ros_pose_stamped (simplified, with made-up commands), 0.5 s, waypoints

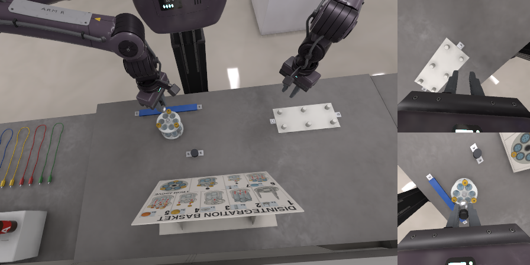R 329 -125 202, 1 0 -100, 85 -52 1, 17. L 329 339 156, 0 0 -100, -84 -54 0, 25. Base. Camera 710 5 790, -40 -2 -92, 14 99 -9
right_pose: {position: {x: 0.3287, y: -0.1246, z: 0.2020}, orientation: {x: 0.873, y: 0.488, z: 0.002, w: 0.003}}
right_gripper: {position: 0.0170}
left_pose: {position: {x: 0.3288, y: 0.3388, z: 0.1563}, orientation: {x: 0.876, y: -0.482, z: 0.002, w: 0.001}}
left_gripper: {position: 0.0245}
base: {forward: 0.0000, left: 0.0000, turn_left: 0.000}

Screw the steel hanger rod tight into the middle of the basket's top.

right_pose: {position: {x: 0.3287, y: -0.1246, z: 0.2020}, orientation: {x: 0.873, y: 0.488, z: 0.002, w: 0.001}}
right_gripper: {position: 0.0101}
left_pose: {position: {x: 0.3298, y: 0.3372, z: 0.1562}, orientation: {x: 0.873, y: -0.487, z: 0.004, w: -0.001}}
base: {forward: 0.0014, left: -0.0014, turn_left: 0.000}
